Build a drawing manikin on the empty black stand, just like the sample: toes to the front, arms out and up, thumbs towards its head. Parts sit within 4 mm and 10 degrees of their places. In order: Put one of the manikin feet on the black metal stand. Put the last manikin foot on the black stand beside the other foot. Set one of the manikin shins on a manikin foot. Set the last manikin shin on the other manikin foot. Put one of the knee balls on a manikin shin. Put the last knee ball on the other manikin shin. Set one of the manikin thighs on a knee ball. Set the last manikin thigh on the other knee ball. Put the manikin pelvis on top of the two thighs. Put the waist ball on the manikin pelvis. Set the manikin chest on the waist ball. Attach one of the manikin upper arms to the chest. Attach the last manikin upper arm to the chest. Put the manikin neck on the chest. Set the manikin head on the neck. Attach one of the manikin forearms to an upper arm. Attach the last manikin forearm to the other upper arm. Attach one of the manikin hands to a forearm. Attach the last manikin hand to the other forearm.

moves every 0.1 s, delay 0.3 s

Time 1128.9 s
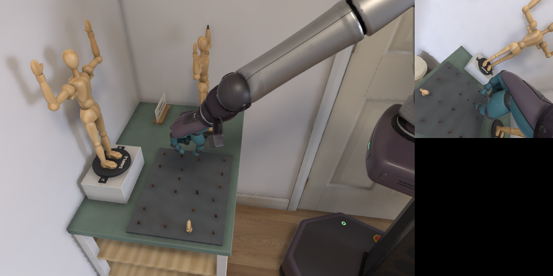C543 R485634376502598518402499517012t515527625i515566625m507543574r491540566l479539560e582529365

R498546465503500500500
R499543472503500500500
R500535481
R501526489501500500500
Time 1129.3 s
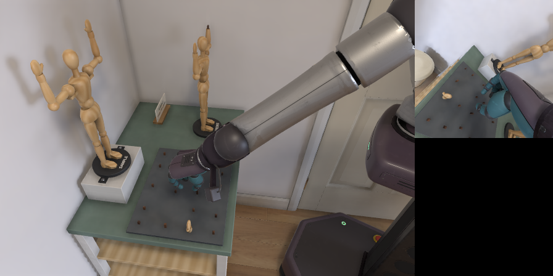C543 R484651361504597523401500517012t515527625i515566625m507543574r491540566l479539560e577542349

R501514495
hold
R501501500
hold
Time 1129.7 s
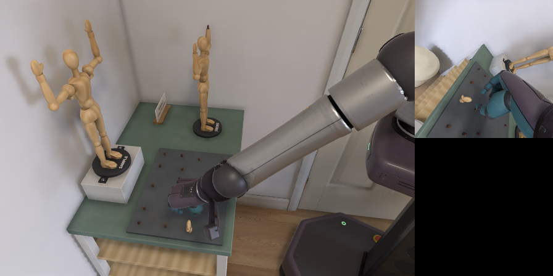C543 R483665353505597526401500517012t515527625i515566625m507543574r491540566l479539560e574553340

hold
hold
hold
R501498501
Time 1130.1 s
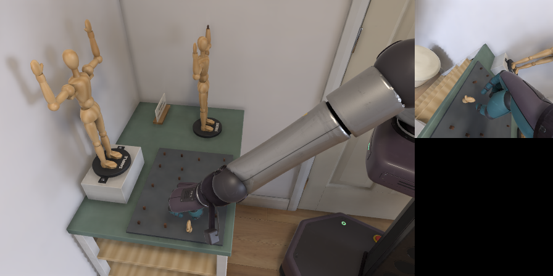C543 R483667352505597526401500517012t515527625i515566625m507543574r491540566l479539560e573555339

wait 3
R501505500
R501512500
R502518500
R501520500
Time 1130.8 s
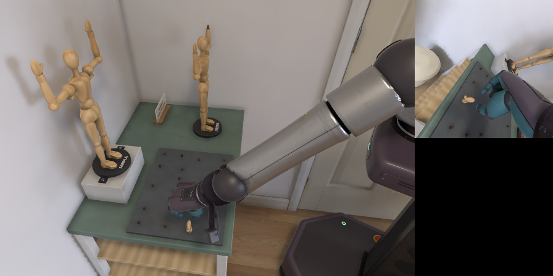C543 R483667352505597526401500517012t515527625i515566625m507543574r491540566l479539560e573555339

R501519501
R501516501
R501511500
R502508500
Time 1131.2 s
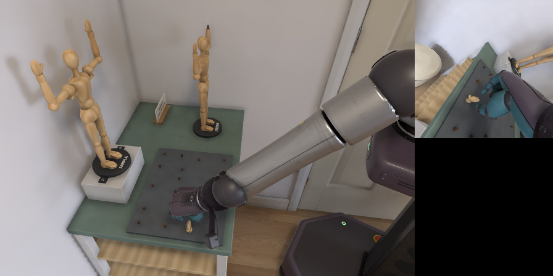C543 R483672352505597526401500517012t515527625i515566625m507543574r491540566l479539560e572559337

hold
R501501500
hold
Rt500506500i500496500
